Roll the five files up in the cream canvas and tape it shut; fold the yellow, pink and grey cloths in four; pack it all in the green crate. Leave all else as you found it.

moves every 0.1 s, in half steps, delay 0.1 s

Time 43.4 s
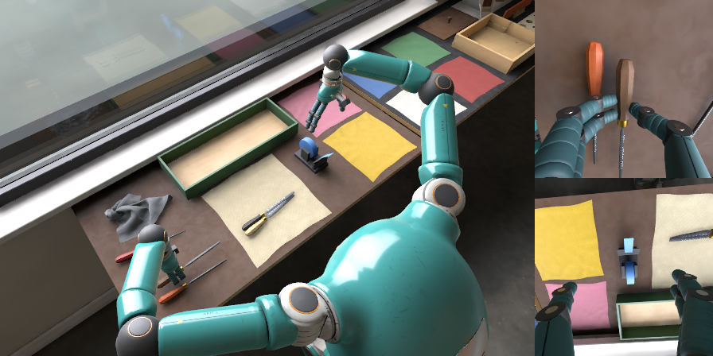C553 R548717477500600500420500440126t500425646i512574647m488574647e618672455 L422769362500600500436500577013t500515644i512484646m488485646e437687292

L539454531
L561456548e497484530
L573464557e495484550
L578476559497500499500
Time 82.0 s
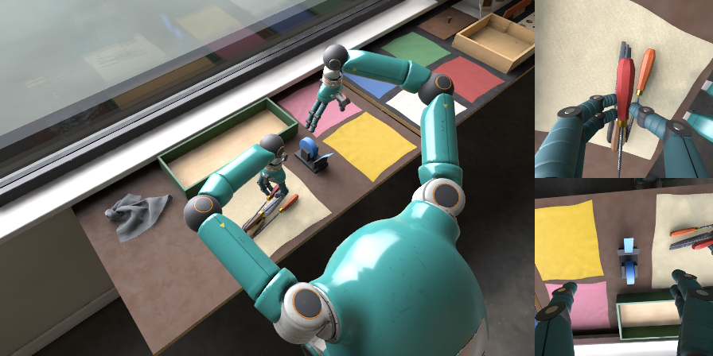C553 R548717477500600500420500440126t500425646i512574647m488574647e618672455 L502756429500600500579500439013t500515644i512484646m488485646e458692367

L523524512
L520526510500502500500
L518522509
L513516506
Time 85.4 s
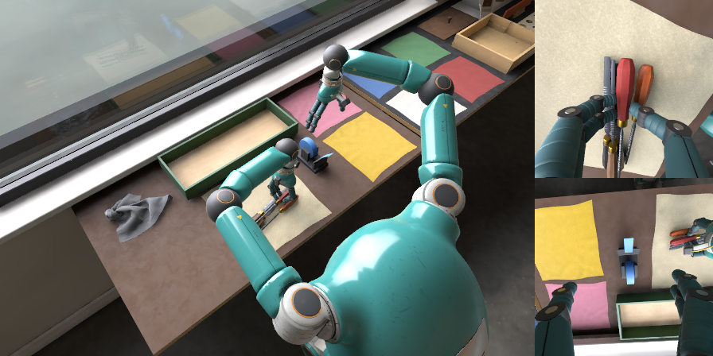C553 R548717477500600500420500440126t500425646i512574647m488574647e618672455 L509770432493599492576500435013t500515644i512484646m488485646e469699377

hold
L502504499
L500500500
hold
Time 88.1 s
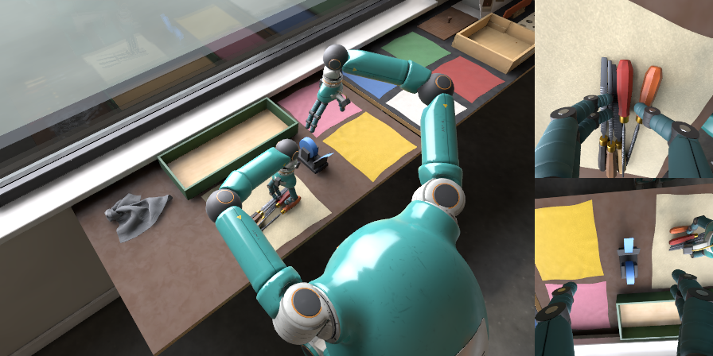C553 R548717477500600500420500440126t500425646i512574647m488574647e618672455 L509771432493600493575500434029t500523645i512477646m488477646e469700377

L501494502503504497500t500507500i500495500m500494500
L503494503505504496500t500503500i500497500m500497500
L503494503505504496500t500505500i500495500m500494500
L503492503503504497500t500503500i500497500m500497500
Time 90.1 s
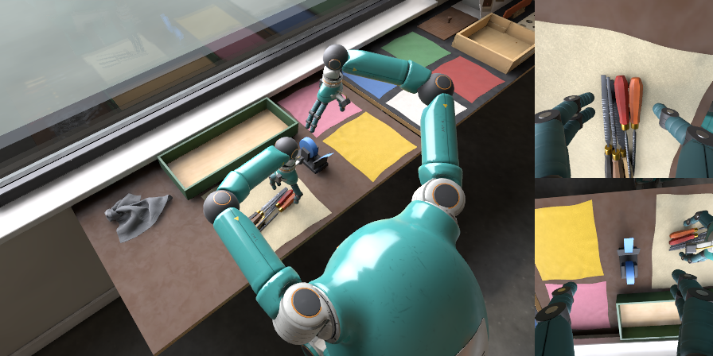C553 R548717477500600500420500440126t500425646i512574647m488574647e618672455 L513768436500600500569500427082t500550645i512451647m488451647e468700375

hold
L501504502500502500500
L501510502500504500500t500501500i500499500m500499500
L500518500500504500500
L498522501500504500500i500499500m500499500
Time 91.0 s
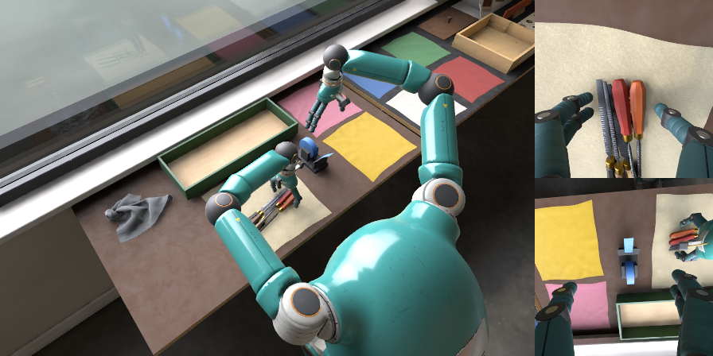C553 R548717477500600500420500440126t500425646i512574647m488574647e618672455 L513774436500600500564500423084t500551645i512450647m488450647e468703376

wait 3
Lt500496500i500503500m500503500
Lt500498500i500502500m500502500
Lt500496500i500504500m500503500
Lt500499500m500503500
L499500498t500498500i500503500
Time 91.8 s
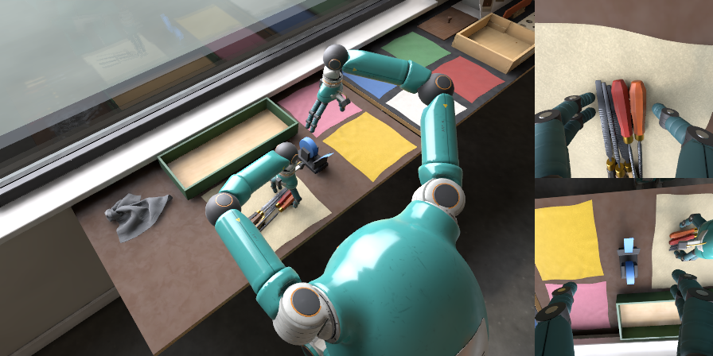C553 R548717477500600500420500440126t500425646i512574647m488574647e618672455 L513774436500600500564500423077t500548645i512453647m488453647e468703376

L501500497t500492500i500507500m500507500
L501502497t500501500i500501500m500501500
L501502497t500494500i500506500m500506500
L503500497t500489499i500510499m500510499
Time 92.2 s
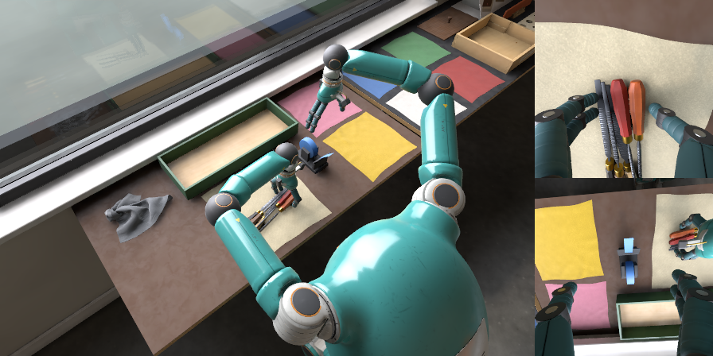C553 R548717477500600500420500440126t500425646i512574647m488574647e618672455 L513774436500600500564500423070t500545645i512458647m488457647e468703376

L503500497t500493500i500506500m500506500
L503500497t500495500i500506500m500506500
L503502495t500500501i500500501m500500501
L503502495m500501500
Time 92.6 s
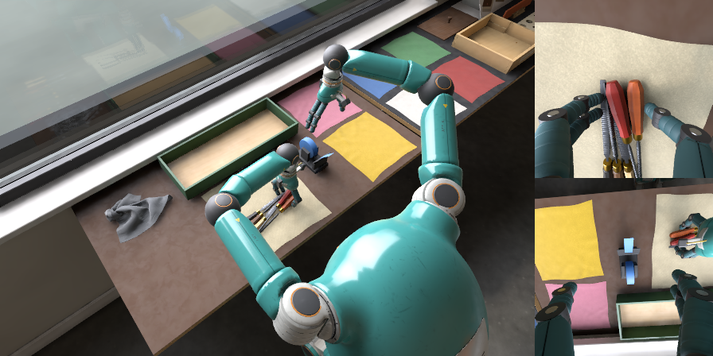C553 R548717477500600500420500440126t500425646i512574647m488574647e618672455 L513774435500600500564500423055t500536645i512465646m488464647e468703376

L503502495t500499500i500501500
L504500494500500500500t500496499i500504499m500504499
L504502494t500492498i500506499m500506499
L503502497t500489498i500509499m500509499
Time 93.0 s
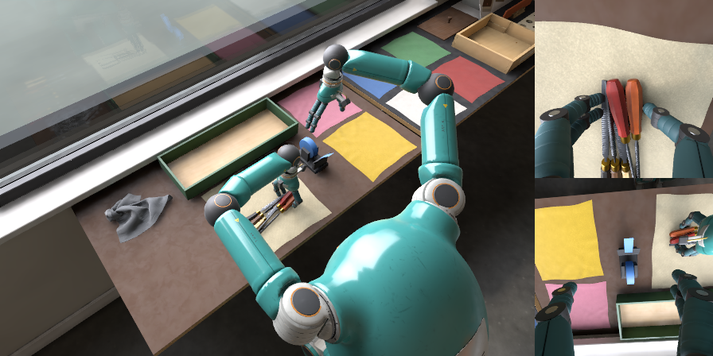C553 R548717477500600500420500440126t500425646i512574647m488574647e618672455 L514774434500600500564500423052t500535645i512467646m488464646e468703376

L503500497i500507499
Lt500504501i500497501m500501501
Lm500498501
Lt500508502i500495501
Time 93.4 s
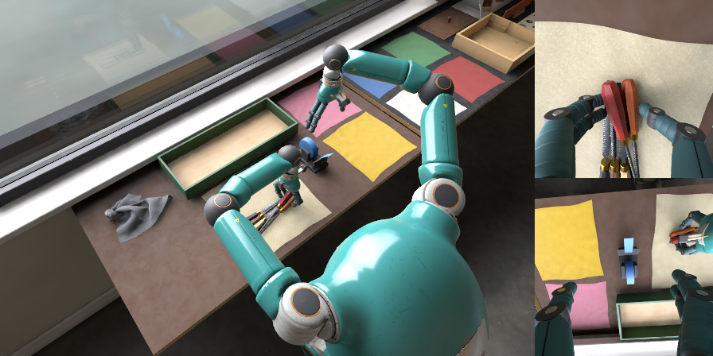C553 R548717477500600500420500440126t500425646i512574647m488574647e618672455 L515774433500600500564500423044t500531645i512470646m488469646e468703375

Lt500502501i500498500m500498501
Lm500498501
hold
hold
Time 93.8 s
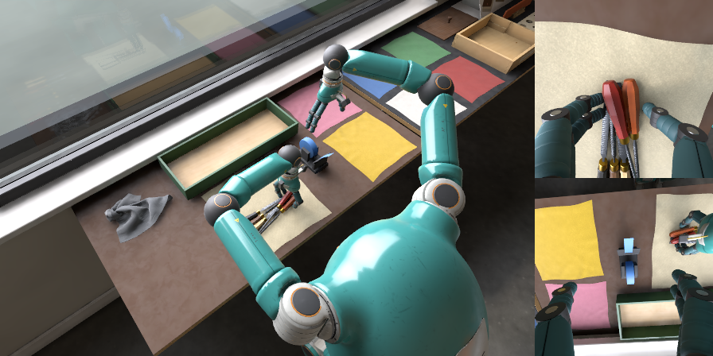C553 R548717477500600500420500440126t500425646i512574647m488574647e618672455 L515774433500600500564500423051t500535646i512467647m488467647e468703375

hold
hold
hold
hold
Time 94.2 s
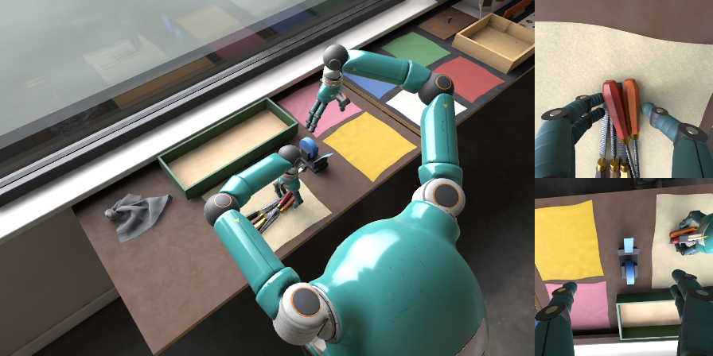C553 R548717477500600500420500440126t500425646i512574647m488574647e618672455 L515774433500600500564500423051t500535646i512467647m488466647e468703375

hold
Rt500502501i500498501m500498501 Lt500501500i500499500m500499500
Rt500506503i500495502m500495502 L498500501t500503500i500497500m500497500
Rt500502501i500499501m500499501 L497496503m500497499
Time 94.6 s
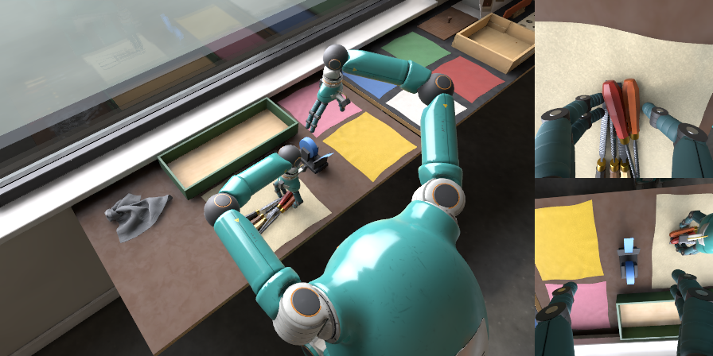C553 R548717477500600500420500440126t500426646i512573647m488573647e618672455 L515774433500600500564500423052t500535646i512466647m488465647e468703375

Rt500507502i500495502m500495502 L497492503t500503499i500496500m500496499
Rt500501498i500498499m500498499 L499486503
L498478501i500499500m500499500
R499500498t500500498i500500498m500500498 L498464501m500501500
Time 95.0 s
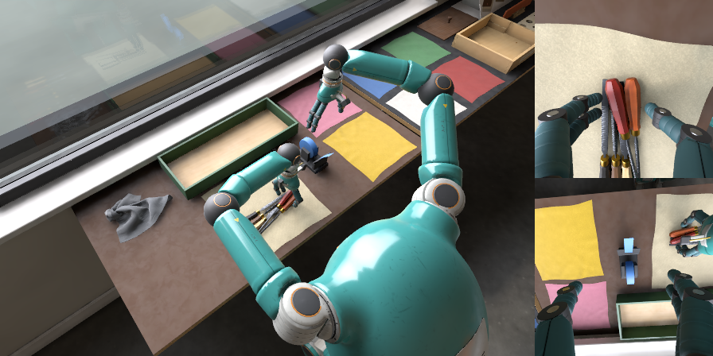C553 R548717477500600500420500440119t500432647i512568648m488568648e618672455 L514772434500600500564500423059t500538645i512463647m488462646e467702375

R501500496t500502499i500498499m500498499 L500454500t500499500m500501500
R500500494500498500500t500504499i500497499m500497499 L500456500500496500500t500500501m500501500
R500500494500496500500t500504500i500496500m500496500 L500466500500490500500
R500500494500490500500t500503500i500496500m500496500 L497478499500480500500m500501500
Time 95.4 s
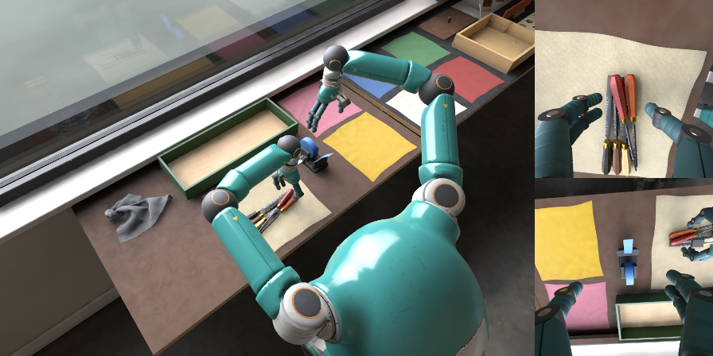C553 R548717476500600500421500439114t500434645i512565647m488565647e618672455 L514763434500600501565500424058t500538646i512463647m488462646e467697375

R500500494500486500500t500503500i500496500m500496500 L496484495500472500500t500499500
R499502492500484500500i500496500m500496500 L493488492500468500500i500501500m500501500
R501504491500482500500t500503500i500496500m500496500 L492490488498466501500
R501504491500482500500t500503500i500496500m500496500 L489490485498464501500t500496499i500503500m500503500
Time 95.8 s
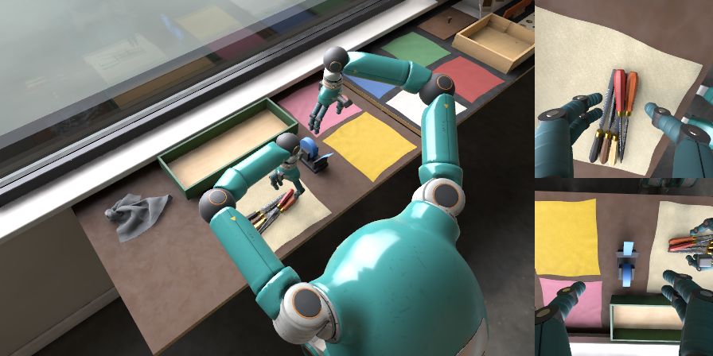C553 R548717474500600500428500431106t500438646i512561647m488561647e618673455 L513759432500600501580500440058t500538646i512463647m488463646e466695374

R501504489500484500500t500503500i500496500m500496500 L486490483500466500500t500499500i500501500m500501500
R500504487500484500500t500503500i500497500m500497500 L485492480500466500500m500501500
R501504489500484500500t500503500i500496500m500496500 L484492478500466500500
R503506489500484500500t500503500 L482494476499466498500e478486478
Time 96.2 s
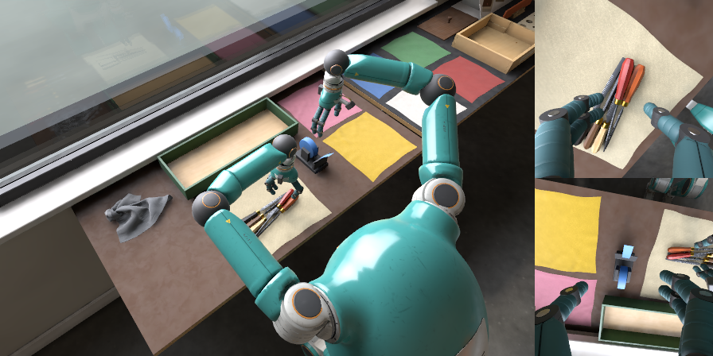C553 R548718472500600501437501422098t500442646i512556647m488556647e619673455 L510757428500600501593500463055t500536646i512464647m488464646e462693371

R502506487498482501500t500503500i500496500m500496500 L481494474497466499500t500499500i500501500
R500506487498482501500t500503500 L481494473498466501500m500501500
R500506487500484500500t500503500i500497500m500497500 L481494473500466500500
R501506485500484500500t500503500 L481494473500466500500
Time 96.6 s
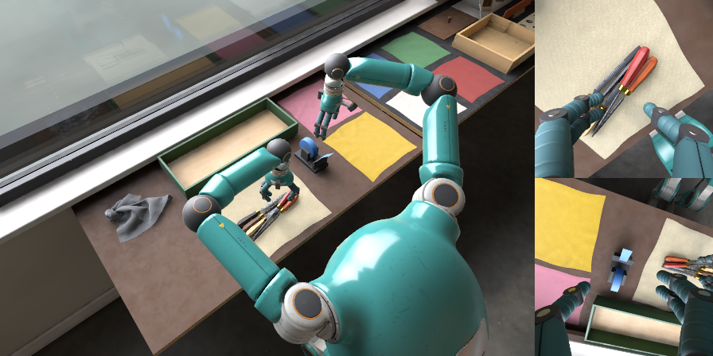C553 R548719469500600500448500415090t500445646i512553647m488553647e620674455 L506756423500600501599500489054t500536646i512465647m488465646e457690366

R501508483500484500500i500497500m500497500 L481496473498466501500t500499500
R501508485500484500500t500510500i500491500m500491500 L481496473498466501500i500501500m500501500
R501508485500484500500t500504500i500496500m500496500 L481496473498466501500
R501508483500484500500t500502500 L481498473500466500500m500501500
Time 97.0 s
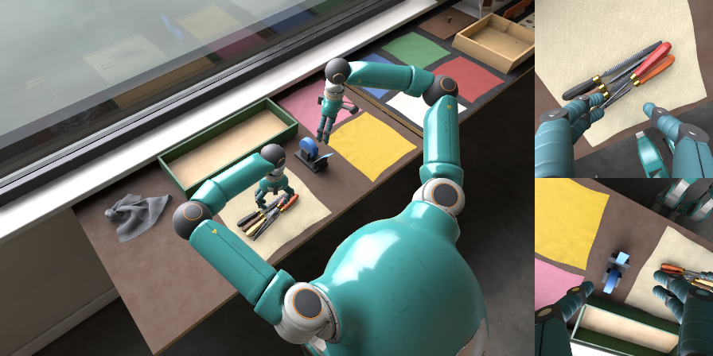C553 R548721466500600500459500409078t500451646i512547647m488547647e621674455 L501755417500600501599500515053t500535646i512465647m488465646e453689360

R501510483499482498500t500501500i500497500m500497500 L483498474500466500500t500499500
R501510483500482500500t500508500i500492500m500492500 L484498476497466499500i500501500m500501500
R501510483500484500500t500503500i500498500m500498500 L486498477497468499500
R499508484500484500500t500502500i500498500m500498500 L489500478500468500500i500501500m500501500
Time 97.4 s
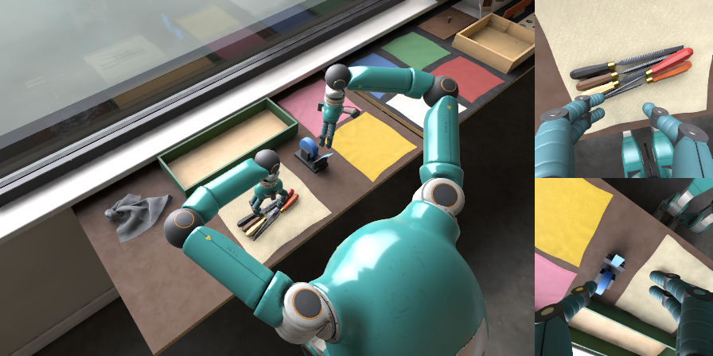C553 R548723462500600500471500404069t500456646i512542647m488542647e622675455 L497754411500600500591500540051t500535646i512466647m488466646e449688355

R498510482500482500500i500501500m500501500 L489500480500466500500t500499500
R497512478500482500500 L491500480498466501500i500501500m500501500e493486483
R498512475498482501500 L491502480498466501500
R496514474498482501500t500504500i500497500m500497500 L494500481500466500500i500501500m500501500
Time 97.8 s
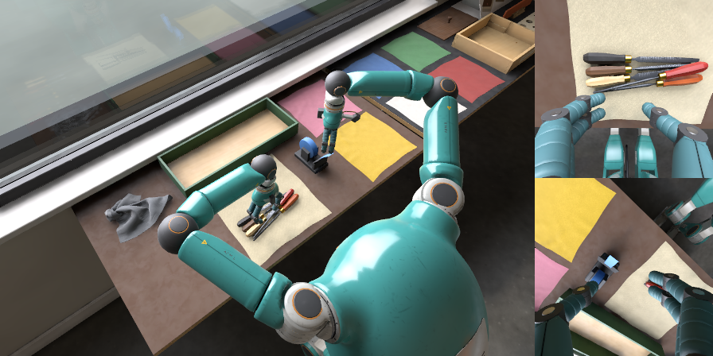C553 R548725457500600501485501401069t500456646i512542647m488542647e622676456 L495754407500600500578500562050t500534646i512467647m488467646e446686350

R495516470500482500500t500503500i500498500m500498500 L494502481500466500500t500499500
R492518467500482500500t500504500i500497500m500497500e494496500 L494502481500466500500i500501500m500501500
R491520465500482500500t500502500 L494504481498466501500t500499500
R490520461500482500500t500503500i500497500m500497500 L494502481498466501500i500501500m500501500
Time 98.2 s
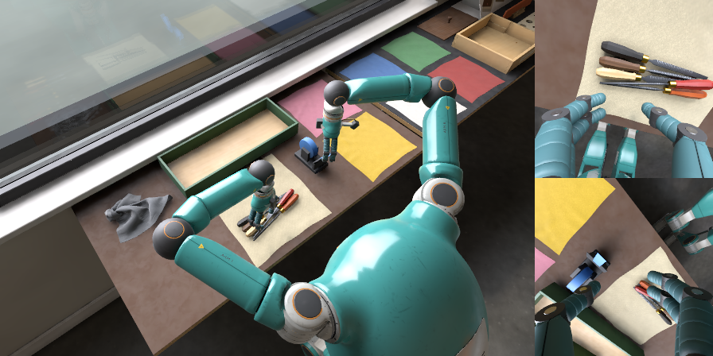C553 R546729451500600500499500400063t500459646i512540647m488540647e621676456 L493755403500600501559499581049t500533646i512467647m488467646e444685346

R490522461500482500500t500502500i500498500m500498500 L496504480499466498500t500499500
R489524459500482500500t500504500i500497500m500497500 L496504480499466498500i500501500m500501500
R489526459500482500500t500501500i500499500m500499500 L496504480500466500500t500499500
R489528459498482501500t500504499i500497499m500497499 L498506480498466501500i500501500m500501500
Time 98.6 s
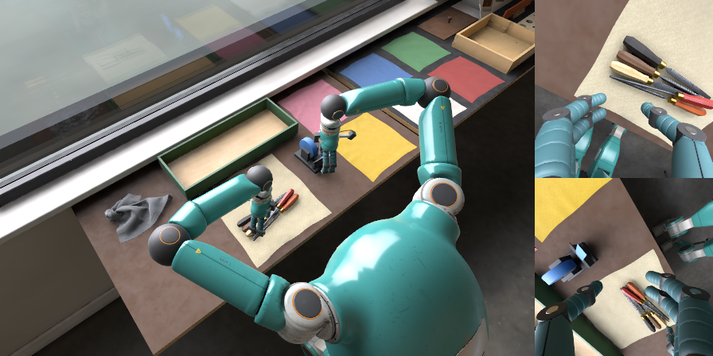C553 R544734442500600501513501401057t500462646i512537647m488537647e617677457 L492756398500600501536499593047t500532646i512468647m488468647e443685343

R487528460498482501500t500501500i500499500m500499500 L498506482498466501500t500499500
R488528462500482500500t500504500i500497500m500497500 L498506482500466500500i500501500m500501500
R488528462500482500500t500500501i500500501m500500501 L496508482500466500500t500498500e495494485
R488530464500482500500t500504500i500497500m500497500 L498508482500466500500t500499500i500501500m500501500
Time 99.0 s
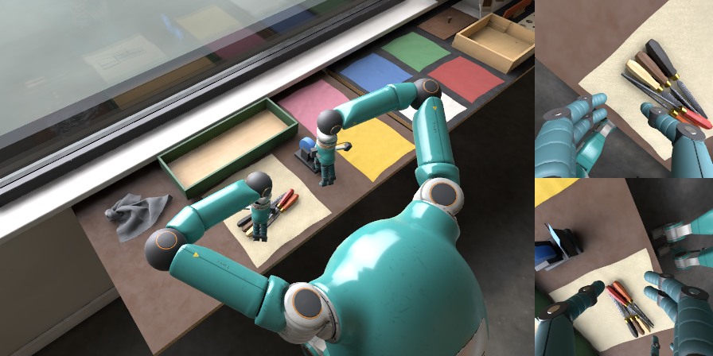C553 R541741433500600500526500403052t500465646i512535647m488535647e612679458 L492757394500600501510499599046t500532646i512469647m488469647e441685340

R489532466500482500500t500501500i500499500m500499500 L499506484498466501500t500499500
R490532470500482500500t500504499i500497499m500497499 L499508484498466501500i500501500m500501500
R491532471500482500500t500501500i500499500m500499500 L499508484500466500500i500501500m500502500
R492534475498480501500t500504500i500497500m500497500 L500508485499468498500m500501500
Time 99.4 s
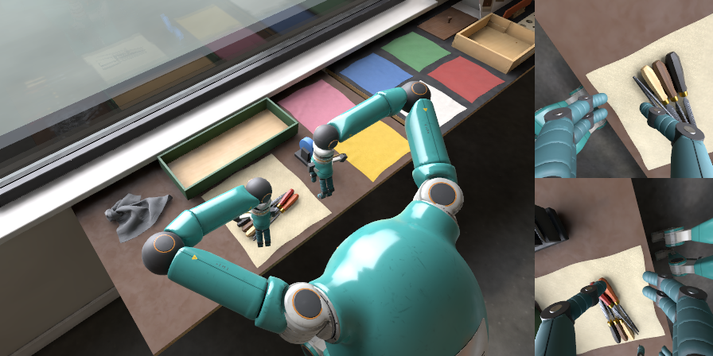C553 R538748426500600501539501408048t500468645i512533646m488533646e606682459 L491759390500600500484499599044t500531646i512470647m488470647e440685337

R493534479498482501500t500501500e482512502 L500510487499468498500i500501500m500501500
R493534483500484500500t500503500 L500512487498468501500
R494534487500486500500t500501500i500499500m500499500 L498512488498470501500t500498500
R496538489500488500500t500499500i500498500m500498500 L499516490500474500500t500499500i500501500m500501500
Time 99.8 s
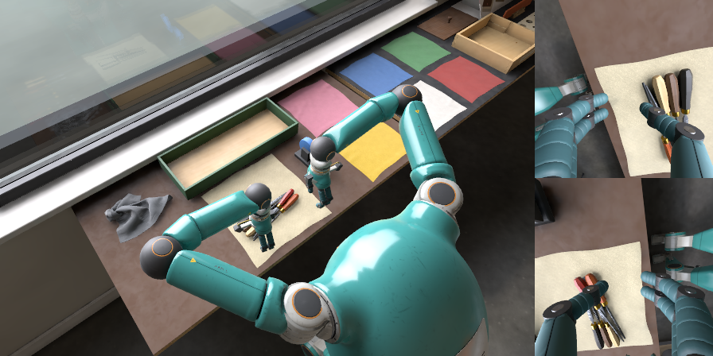C553 R537755422500600500551500414043t500470645i512531647m488531647e600685459 L491761387500600500461500592043t500530646i512470647m488471647e440685335

R497540490500490500500t500500499i500499500m500499500 L501520491500478500500t500498500
R496540493500490500500t500504500i500498500m500498500 L501522491500480500500t500500499i500501500
R496538495500490500500t500501500i500498500m500498500 L501524491500480500500e498504501
R499532496500492500500t500502500i500497500m500497500 L500520494500484500500
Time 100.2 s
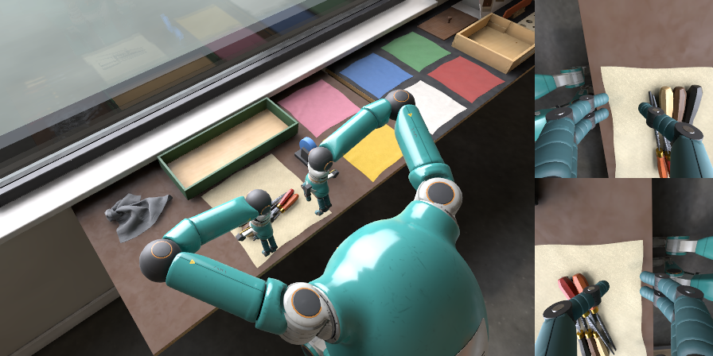C553 R536764420500600500558500419040t500472645i512529647m488530647e597690460 L491766385500600501445500584041t500529645i512471647m488471647e439688334

R499524498t500498500i500499500m500499500 L501512497500490500500
R500512500500498500500 L500508500500494500500
hold
R500500500
